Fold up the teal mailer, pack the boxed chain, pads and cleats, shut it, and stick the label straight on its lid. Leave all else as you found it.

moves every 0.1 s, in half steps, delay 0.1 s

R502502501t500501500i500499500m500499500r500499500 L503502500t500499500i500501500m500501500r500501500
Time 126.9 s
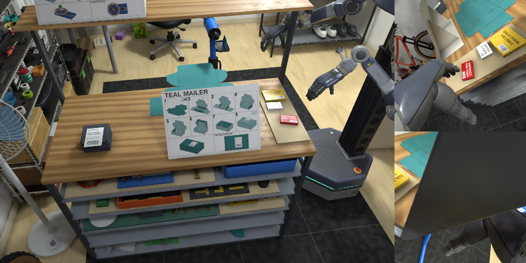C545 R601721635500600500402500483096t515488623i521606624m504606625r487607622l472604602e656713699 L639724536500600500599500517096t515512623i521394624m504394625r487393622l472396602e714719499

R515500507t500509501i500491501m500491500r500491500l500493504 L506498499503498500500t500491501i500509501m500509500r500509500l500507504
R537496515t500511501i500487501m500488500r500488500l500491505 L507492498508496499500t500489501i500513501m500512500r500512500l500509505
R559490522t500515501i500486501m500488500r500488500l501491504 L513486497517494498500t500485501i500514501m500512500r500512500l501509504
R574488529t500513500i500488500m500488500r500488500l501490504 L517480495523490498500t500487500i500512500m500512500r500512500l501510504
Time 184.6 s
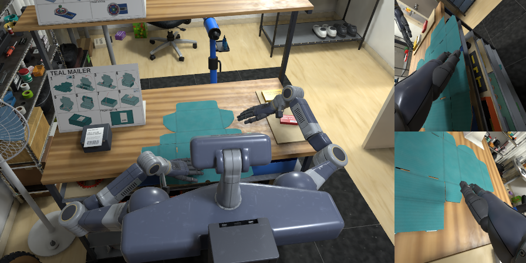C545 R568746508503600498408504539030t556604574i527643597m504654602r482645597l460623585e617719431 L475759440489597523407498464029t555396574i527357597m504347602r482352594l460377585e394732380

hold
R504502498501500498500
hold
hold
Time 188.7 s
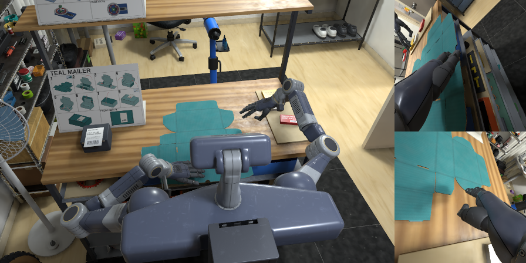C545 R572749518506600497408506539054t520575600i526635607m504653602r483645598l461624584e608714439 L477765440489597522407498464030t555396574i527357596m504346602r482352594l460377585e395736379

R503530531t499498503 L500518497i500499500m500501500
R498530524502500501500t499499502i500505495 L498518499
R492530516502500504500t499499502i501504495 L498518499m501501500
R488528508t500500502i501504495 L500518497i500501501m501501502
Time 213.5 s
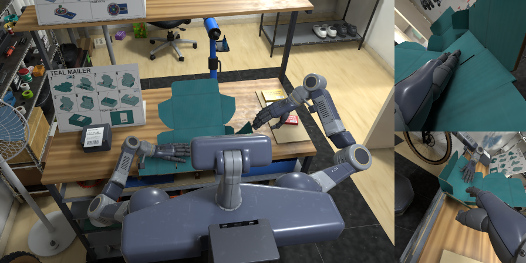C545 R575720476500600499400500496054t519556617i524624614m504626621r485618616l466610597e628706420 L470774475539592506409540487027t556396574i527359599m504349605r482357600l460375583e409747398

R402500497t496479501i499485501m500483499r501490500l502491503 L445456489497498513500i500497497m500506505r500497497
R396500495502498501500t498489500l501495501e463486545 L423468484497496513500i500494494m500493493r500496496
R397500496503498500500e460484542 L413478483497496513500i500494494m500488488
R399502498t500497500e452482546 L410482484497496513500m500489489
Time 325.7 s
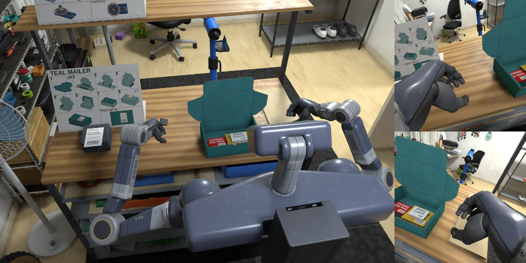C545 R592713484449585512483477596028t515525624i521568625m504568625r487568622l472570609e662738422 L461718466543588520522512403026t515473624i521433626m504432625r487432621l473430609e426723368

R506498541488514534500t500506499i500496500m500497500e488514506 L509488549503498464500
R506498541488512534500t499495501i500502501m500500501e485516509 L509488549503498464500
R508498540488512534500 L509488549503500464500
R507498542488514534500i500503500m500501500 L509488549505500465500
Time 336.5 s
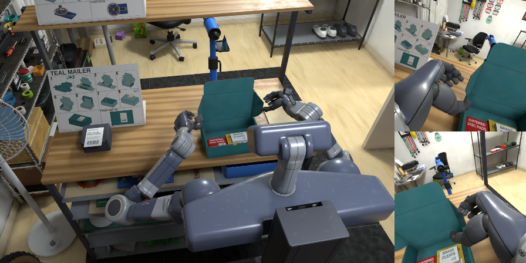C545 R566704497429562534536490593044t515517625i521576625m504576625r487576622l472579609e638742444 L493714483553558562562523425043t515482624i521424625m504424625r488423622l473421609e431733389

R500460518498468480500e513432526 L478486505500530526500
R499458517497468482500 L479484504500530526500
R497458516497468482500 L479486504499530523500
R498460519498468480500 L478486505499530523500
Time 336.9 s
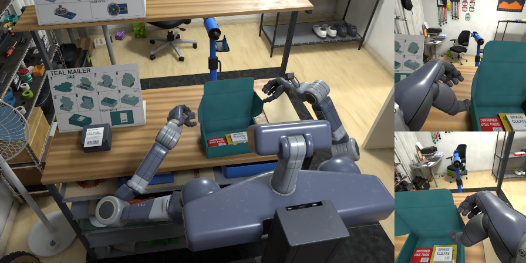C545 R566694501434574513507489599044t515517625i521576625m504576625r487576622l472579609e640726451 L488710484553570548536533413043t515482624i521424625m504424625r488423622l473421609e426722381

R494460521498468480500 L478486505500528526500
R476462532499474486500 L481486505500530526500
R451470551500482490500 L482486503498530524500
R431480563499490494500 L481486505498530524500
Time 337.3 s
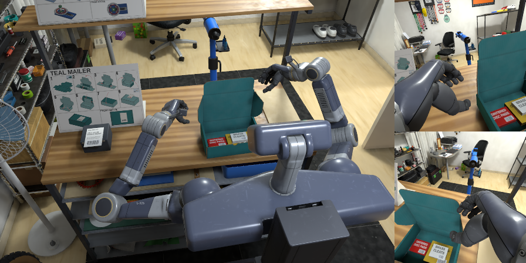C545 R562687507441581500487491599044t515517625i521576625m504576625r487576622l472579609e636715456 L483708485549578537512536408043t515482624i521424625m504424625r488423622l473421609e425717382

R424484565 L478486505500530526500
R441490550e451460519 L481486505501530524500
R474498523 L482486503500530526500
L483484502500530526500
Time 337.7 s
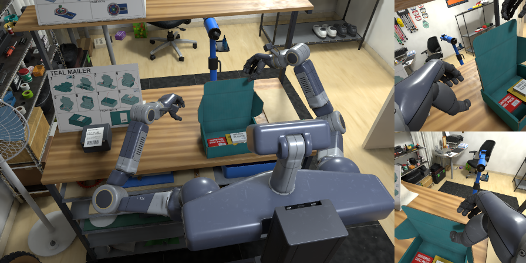C545 R548683519443582497483492598044t515517625i521576625m504576625r487576622l472579609e623705461 L478705486542587527485535408043t515482624i521424625m504424625r488423622l473421609e426713387

L485484503500528526500
L487490503499522520500
L494496501
hold
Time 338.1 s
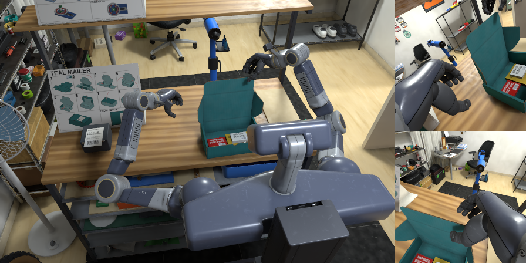C545 R548683519442582498484491598044t515517625i521576625m504576625r487576622l472579609e623705462 L474702487531593519463531412043t515482624i521424625m504424625r488423622l473421609e427708394

hold
hold
hold
hold
L503502500
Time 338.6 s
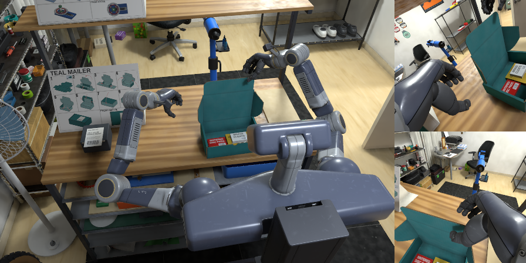C545 R548684519442582498484491598044t515517625i521576625m504576625r487576622l472579609e623705462 L474702487531593519463531412043t515482624i521424625m504424625r488423622l473421609e427708394

hold
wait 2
R493514497t500506500i500492500m500492500r500494500l500494500
R484528495503500500500i500490500m500490500
R479534494i500496500m500495500r500494500l500494500 L501500498
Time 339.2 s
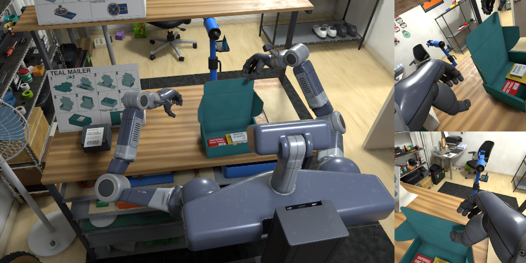C545 R547685519442582498484491598037t515520625i521572625m504572625r487573622l472575609e623707462 L474702487531593519463531412043t515482624i521424625m504424625r488423622l473421609e427708394

R481534495t500505500i500496500m500496500r500494500l500494500
R481534495t500504500
R481532495502500501500t500502500i500500501m499500500
R488520496t500505499i500498500m500498500
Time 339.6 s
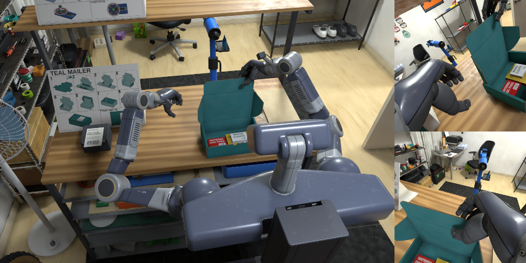C545 R543692518442582499484490598027t515525625i521567625m504567625r487567622l472569609e622711462 L474702487531593519463531412043t515482624i521424625m504424625r488423622l473421609e427708394

Rt500502500i500499500m500499500
Rt500505499i500497499
Rt500500501i501500500
Rt500499500i500501500
hold
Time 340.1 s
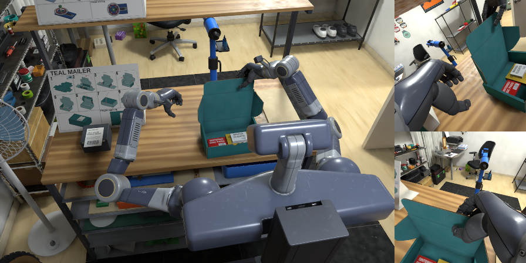C545 R541694518442581500484489598023t515528624i521566625m504566625r487566622l472568609e621713461 L474702487531593519463531412043t515482624i521424625m504424625r488423622l473421609e427708394

Rt500505500i500496500m500495500r500494500l500495500
Rt500505500
Rt500505500i500495500m500495500r500494500l500495500
Rt500505500i500495500m500495500r500494500l500495500
Rt500504500i500495500m500495500r500494500l500495500
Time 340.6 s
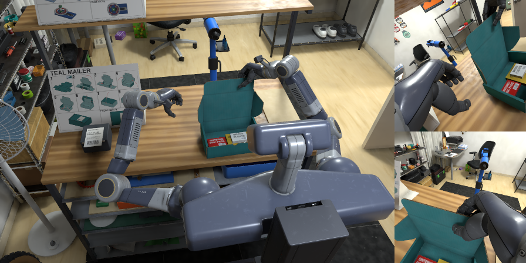C545 R541694518442581500484489598013t515533624i521561625m504560625r487560622l472563609e621713461 L474702487531593519463531412043t515482624i521424625m504424625r488423622l473421609e427708394

Rt500504500i500495500m500495500r500494500l500495500
Rt500505500i500495500m500495500r500494499l500495500
Rt500505500i500495500m500495500l500495500
Rt500505500i500495500m500496500l500496500
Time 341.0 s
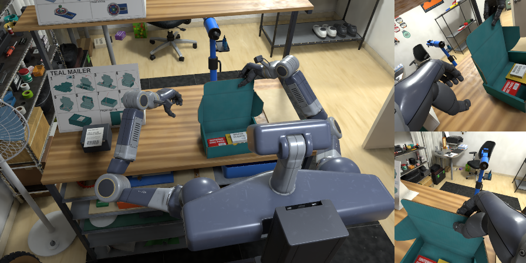C545 R541694518442581500484489598001t515538625i521555626m504554626r487552622l472556609e621713461 L474702487531593519463531412043t515482624i521424625m504424625r488423622l473421609e427708394

Rt500505498i499498499m500499499l500495500
Rt501513495i499494497m500498498r501498499
Rt502521491i499491495m501496497r501497499
R503502493509500502500t502521490i499490495m501495497
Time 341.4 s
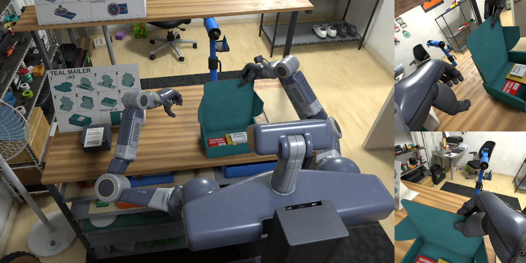C545 R541694518442581499484489598000t515539624i521553625m504553625r487552622l472552609e621713461 L474702487531593519463531412043t515482624i521424625m504424625r488423622l473421609e427708394

R505504484523500503500t502521491i499489496m500494497
R507504475532502505500l501498499e530536486
R507504472536502506500e532540482 Le502488501
R509506474536500506500
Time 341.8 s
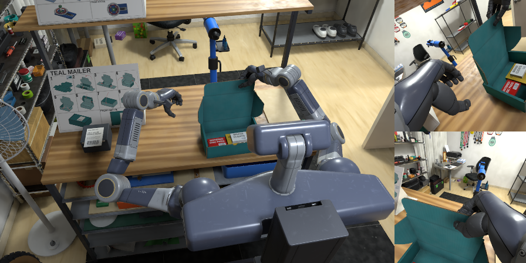C545 R542694515440578517485468593000t516541624i521554626m503552625r488551622l472551609e627722458 L474702487531593519463531412043t515482624i521424625m504424625r488423622l473421609e427708394

R507508475535500505500
R506510474535500505500t501519492i499486494r500498499
R504512473536500506500
R506514474536500506500
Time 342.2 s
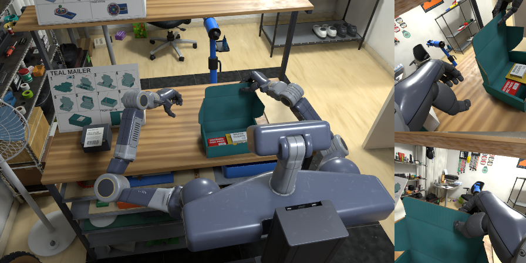C545 R543695510437569535487446583000t516541624i520555626m503552625r488550621l472550609e631731454 L474702487531593519463531412043t515482624i521424625m504424625r488423622l473421609e427707394

R506514477535500505500
R505516481535500505500m501495498l500501500
R505518484536500506500e503558456
R505520484536500506500
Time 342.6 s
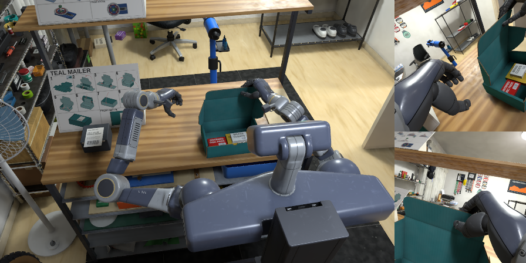C545 R543696506434555551489425566000t516541624i520556626m504552625r487550621l473550609e632745446 L474702487531593519463531412043t515482624i521424625m504424625r488423622l473421609e427707394

R504524485535500505500
R503528487530502504500
R503536490523502503500t499518493i500484494
R503544500513500503500
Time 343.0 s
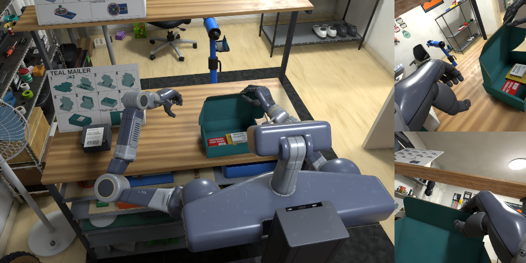C545 R544699501432536564493410543000t516543623i520556626m504553625r487551621l472551609e630761431 L474702487531593519463531412043t515482624i521424625m504424625r488423622l473421609e427707394

R501550511504500501500
R498548519t501517492i500485494
hold
hold
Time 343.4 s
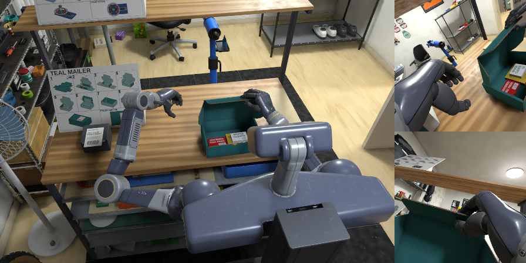C545 R544702501431532565493408538000t516543623i520555626m504556626r486556623l472555610e630764426 L474701486531593520463531412043t515482624i521424625m504424625r488423622l473421609e427707394

R499526514
hold
hold
R504526511t501516494i500491497m501493497r501495498l501497499 Lt500503500i500496500m500497500r500497500l500497500
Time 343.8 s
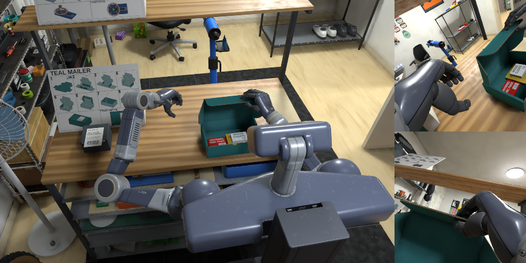C545 R544703502432532565493408538000t516541624i520554625m504556626r486556623l472555610e630764426 L474702487531593519463531412043t515482624i521424625m504424625r488423622l473421609e427707394

R508532512t500506498i500496499m500497499r500498499l500499500 Lt500510500i500489500m500490500r500490500l500490500
R507536513t500499500i500501500m500501500r500501500l500501500
R506538515t500499500i499502500m500502500r500501500l499502500 L506502502500502500500
R506540515t501498499i499503499m500502499r500501499l500501499 L512500507499504502500
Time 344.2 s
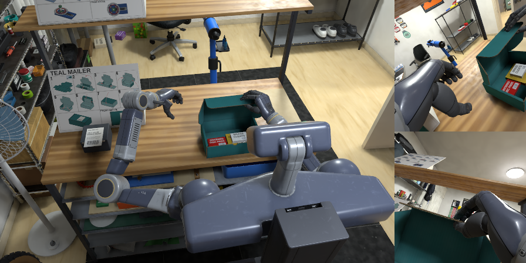C545 R544705502432532565493408538003t515539624i521555626m504559627r486561624l473559611e631765425 L474702487531593520463531412061t514491625i521414625m504415625r488414622l472412609e427707394

R505540517t501497499i500504499m500501498r500500499l500500499 L516500513499506502500l500499500
R503540518t501489500i500511500m500508499r501505497l499508499 L516500515499506502500
R504542521t500481500i501517500m500513498r501506498l499511499 L516500515497506503500
R502540520t500483500i501513500m500511497r501504496l499508498 L517500514497506503500
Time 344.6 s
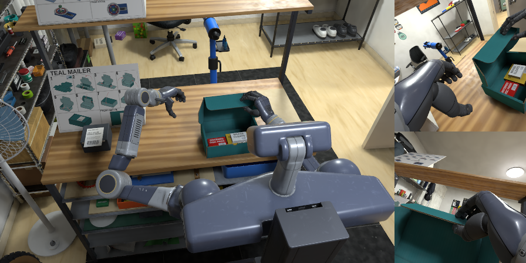C545 R544709503431532565493408538021t516531624i520564625m504570627r487574624l473570610e631766422 L476701489531593517459530414064t515493624i521414625m504414625r488413622l472410609e428706398

R503534518t499492500i501506500m500505496r501500497l499507498 L518500512499506502500
R503532515t500499500m500500497r500494497l499503498 L517498511499506502500
R503534518t500502500m500497498r500493498 L516498513499506502500
R502534520m500494499r499490498l498501500 L517500514499506502500
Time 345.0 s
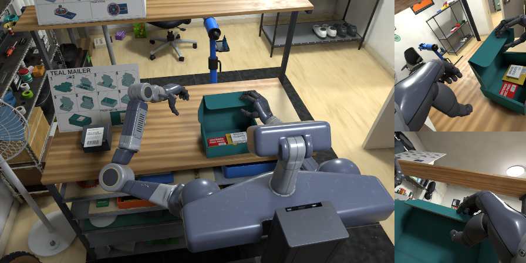C545 R544713505431532565493408538043t515519624i521573625m504581624r488586621l474581607e630767421 L480701492531594514454528415064t515493624i521414625m504414625r488413622l472411609e430705402

Rm500492500r499487498l497499500 L517502514499506502500
R505494484487502500500m500491500r499485498l498498501 L517500514499506502500
R512456450481500498500m500493500r499486499l500495502e511482522 L516500513499506502500
R515432440475498495500m500498501r499488499l501495502e531450556 L515498510500506503500
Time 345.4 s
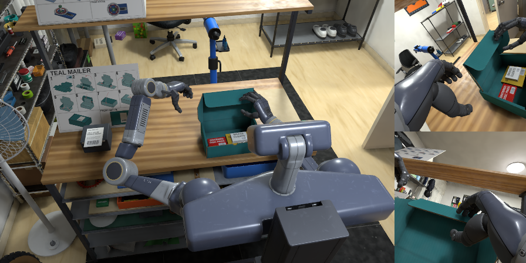C545 R545712504432536564493410543038t515520624i521573625m504573624r488578620l471580608e630767420 L483701496530595512450526417064t515493624i521414625m504414625r488413622l472411609e432703407

R518430450472496490500r500489500l501496501e547418585 L515498510500506503500
R519452480474490481500m500502501e562394582 L516500513499506502500
R521478509479482475500r500500502 L516500513499506502500
R524490527480478474500r500506502 L516500513499506502500
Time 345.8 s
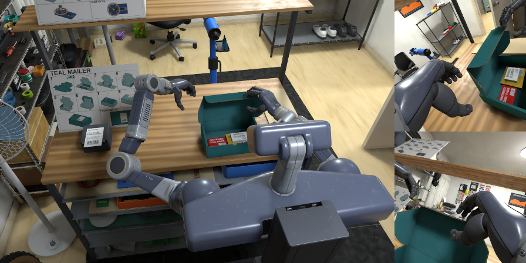C545 R549701496434554552481421558037t515521624i521573625m504573625r488566620l472576609e639753434 L486700498530595510446525420064t515493624i521414625m504414625r488413622l472411609e434702411

R523494532483478473500r500507502 L515500510499506502500
R522496533485478475500 L515500510499506502500
R522498533485478475500r500502500 L514500511499506502500
R522496533485478475500 L514500511499506502500
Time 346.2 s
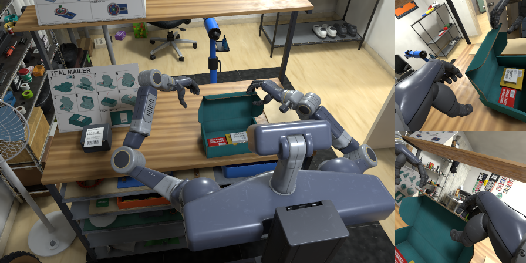C545 R554700503440573533456435562037t515521624i521573625m504573625r487573622l472576609e652730440 L489700501529596507442523422064t515493624i521414625m504414625r488413622l472411609e437700416

R519496534485478475500 L514500511499506502500
R518498532486476473500 L514498511499506502500
R519498531486476473500 L515498510499506502500
R519498531486478473500 L515500510499506502500
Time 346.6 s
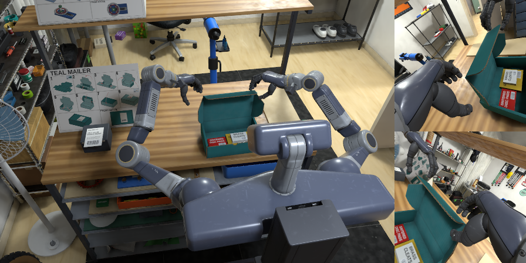C545 R559700510452587514434454559037t515521624i521573625m504573625r487573622l472576609e649717447 L492699504528596504438522425064t515493624i521414625m504414625r488413622l472411609e441698420

R519498534486478473500 L512500510499506502500e519478518
R519498534486478473500 L514500511499506502500e522478520
R517500530486480476500 L512500510499506502500
R512500517491488485500 L509500505
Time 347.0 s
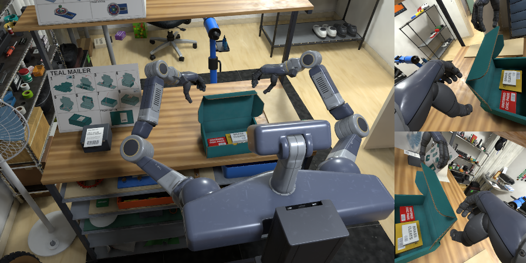C545 R564699518471596495416477549037t515521624i521573625m504573625r487573622l472576609e637701456 L495699507527596501434520428064t515493624i521414625m504414625r488413622l472411609e446695425

hold
hold
hold
hold
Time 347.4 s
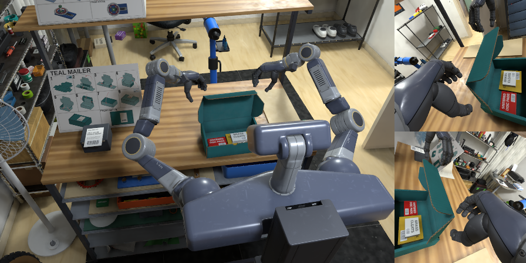C545 R565699518474596493414480548037t515521624i521573625m504573625r487573622l472576609e635699457 L496699508527596501433519428064t515493624i521414625m504414625r488413622l472411609e446695425

hold
R498502499
R498502499 L500502497
L498502496
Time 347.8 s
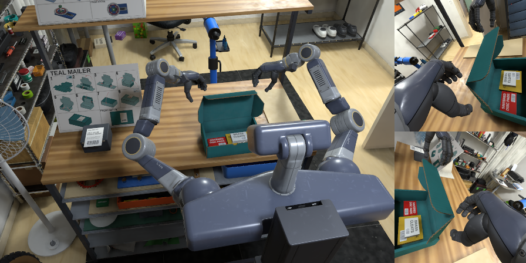C545 R564699519474596493414480548037t515521624i521573625m504573625r487573622l472576609e635699457 L496699508527596501433519428064t515493624i521414625m504414625r488413622l472411609e446695425

hold
hold
hold
R491514495498502499500t500491500i500509500m500509500r500509500l500507500 L512514502
R481526492498504499500t500486500i500513500m500513500r500513500l500513500 L520526504
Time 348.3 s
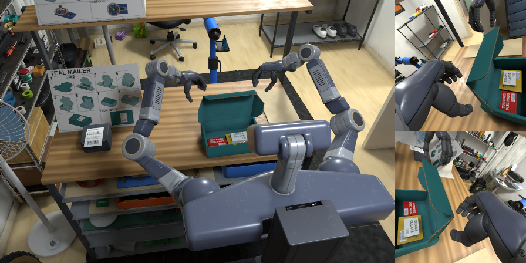C545 R564699519474596493415480548037t515521624i521573625m504573625r487573622l472576609e635699457 L495699508527596501433519428064t515493624i521414625m504414625r488413622l472411609e446695425

R482532493501504498500t500488500r500512500 L520530504
R489530494500504500500m500506500 L514530501
R494528495500502500500 L511528499
R495526496 L507526498
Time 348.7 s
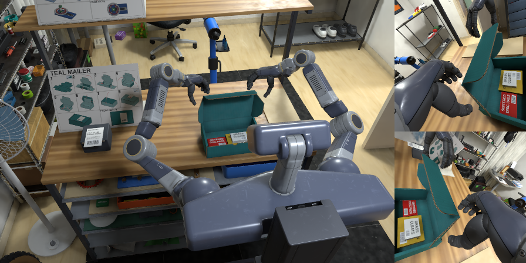C545 R561705518474596493416481550063t515508624i521586625m504586625r487586622l472589609e635703457 L499705509527596501433519428064t515493624i521414625m504414625r488413622l472411609e446699426

R495526496 L504526498
R495526496 L501528498
R497526497e500506500 L503526497
R498524496e503502500 L504524498e498506499
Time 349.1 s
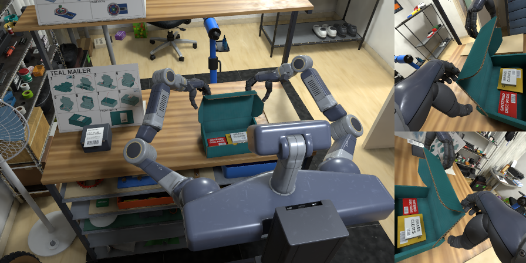C545 R560711518474596494416481551064t515507624i521586625m504587625r487587622l472589609e636707456 L500711509527596501433519428064t515493624i521414625m504414625r488413622l472411609e446703426

R498514496 L503514497e500496500
L503506497
hold
hold
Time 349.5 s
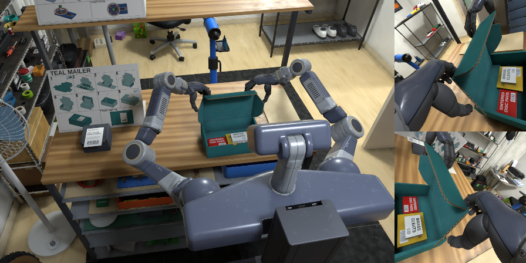C545 R559714518474596494416481551064t515507624i521586625m504587625r487587622l472589609e637708456 L501714509527596501433519428064t515493624i521414625m504414625r488413622l472411609e445704425

L500500497
hold
hold
R501500496 L501498496
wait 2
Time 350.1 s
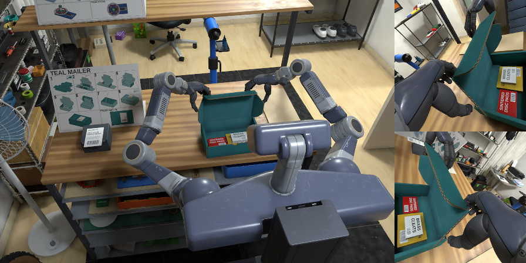C545 R559714517474596494416481551064t515507624i521586625m504587625r487587622l472589609e637708456 L501714509527596501433519428064t515493624i521414625m504414625r488413622l472411609e445704425

hold
R498502493502506504500t500510500i500492500m500492500r500492500l500492500 L502504494501494498500t500492500i500509500m500508500r500508500l500507500
R497502487504512508500t500505500i500499500m500499500r500494500l500494500 L504506488504488495500t501497500i500502500m500501500r500506500
R498504483504512508500t501515499i500493500m500497500r500494500l500495499 L507504485505486494500t501486499i500508500m500503500r500506500l500506499
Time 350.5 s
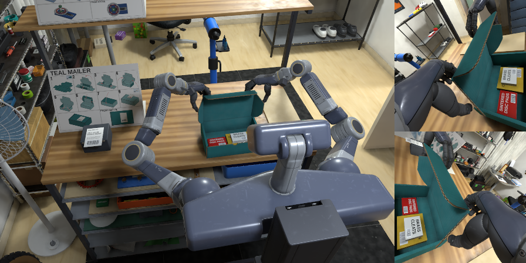C545 R559714517472596495418479553056t515511624i521583626m504583625r487583622l473584610e638709455 L501714509528596503436521426056t515489625i521418625m504418625r488417622l473415610e444704424

R497504482504512508500t502524496i499489499m500496499 L508502484507486495500t500496500m500505500r500505500
R495504483505512507500t503534491i499481497m500490498r500497500l500498500 L508504484507486495500t500496500m500505500r500505500l500505500
R495504483505514507500t502526492 L508506484506486492500t500498500i500504500m500505500r500504500
R494504485504516508500t502516495i500483496m500490499r500493500l500493500 L509504486506484492500i500501500m500501500
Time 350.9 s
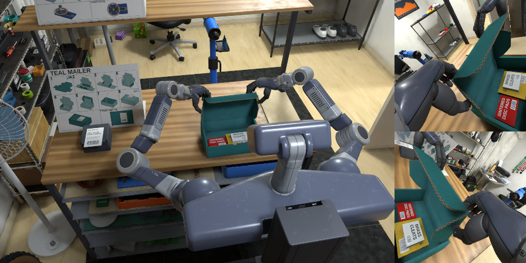C545 R558714514466594502426472561022t516536620i520573624m504575623r487578622l473580609e644714451 L503714506532594512446528420046t514484624i521423625m504422625r488424622l472422609e439709418

R494502485505518509500t500503500i501490498r500491500l500491500 L509504489508482494500t502484497i500508499m500504499
R495504483505520509500t500497502i501494500m500497501r500491500l500491500 L507506488508480494500t503473493i500514497m500507498
R497506482508518509500t499496502m500499501r500493500l500494500 L507506485511482493500t503474494i500513498r500504500l500504500e483502473
R501510477511506512500t500495502i500497500m500500501l500496500 L506508477515492491500t502487498i500509499m500505500r500507500l500507500e482520468
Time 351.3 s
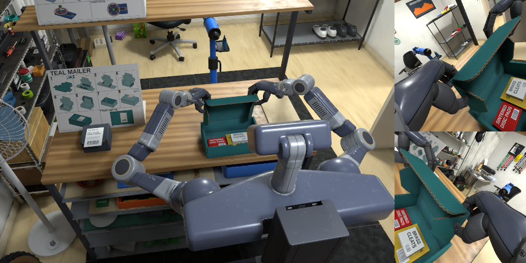C545 R557715512461592510436465569019t515535621i521569624m504569624r487569622l473571609e647717448 L504715504534592520458534416026t515469622i521430624m504428624r488425622l472423609e436710414

R503516471513496516500t501496502i500498500r500497500l500497500 L506512471517504488500t500501501i500504500r500508500l500508500e488542470
R504520470513490519500i500499500 L504516470519510487500t500505502i500502500m500500501e492556468
R506520471513488516500t502498501i500501500m500501501 L503520471517512488500i500503500m500501501r500504500l500503500
R506522471513486516500e507554467 L503524471517512488500i500502500r500503500l500503500
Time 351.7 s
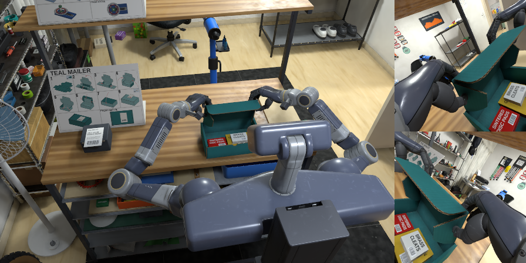C545 R558717506449584518439450562025t514528624i521568625m504569625r487565622l473568609e652730440 L506717498543584532460550423025t514471623i521432625m504430625r488434622l472432609e433722404

R506524474512486517500t502499500 L501524473516514487500t501501500
R505526475512484517500t502499500 L503526474516516487500t501502500i500501500
R505526478510482516500 L503528477514518489500m500499500
R505528481510482516500t502499501 L502530478513520487500t501502501
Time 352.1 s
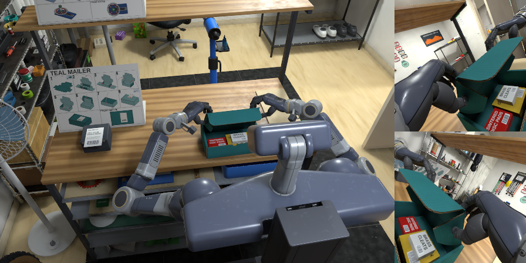C545 R559721501438576519440438551028t514527624i521569625m504570625r487565622l473567609e652741433 L506721493554576537458562433027t514473623i521432625m504431625r488436622l472434609e435735398

R505530481507480516500t501500501 L501530480512522489500i501500500
R504530483506476515500i500500501 L501532483512524489500
R504528485507476513500t501500500 L503530484509524489500
R500518490504484508500 L503520490505516494500i499501500
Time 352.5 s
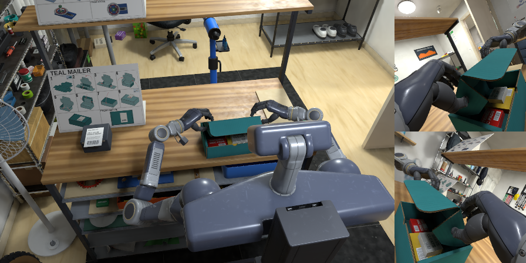C545 R559726497427567512441429538029t514525625i521570625m504570625r487565622l473567609e646753427 L507726489566567533454571447030t514475624i522431625m504430625r488436622l472434609e442748395

Lt501500500
L501504498500502500500
hold
hold
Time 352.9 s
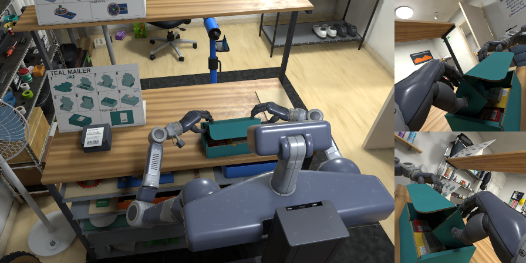C545 R559728496425565510441427534030t514525624i521570626m504570625r487565622l473567609e644755426 L507728489569566531453573450030t514476624i521431625m504430625r488436622l472434609e444751395

R518492497i500501500m500501500 L501504493i500501500
R536482493498504496500t501496500i500505500m500505500r500506501l499506501e525480497 L500504487502502501500i500501500
R532480490493514489500t500486500i500513500m500513500r500512501l499516501e536470493 L499504489502506501500t500501500i500500499m500499500r500499500l500499500
R514484486490524484500t500480500i500518500m500516500r500518500l499522499e541462494 L498504493502508501500t500502500i500499500m500497500r500497500l500497500
